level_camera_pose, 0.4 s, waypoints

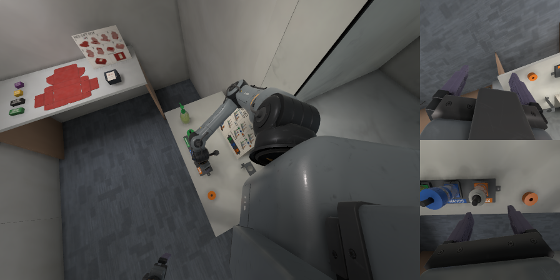R -44 872 215, 0 100 0, 57 0 -82, 76. L -193 758 -264, 0 100 0, 18 0 98, 94. Base. Head -80 66. Camera 1072, 0 91 41, 100 0 0
R489718304500600500557500418076 L452689184500600500518500598094 B500500500 E500500

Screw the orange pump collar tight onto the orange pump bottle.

R492723294500600500587500451077 E501500
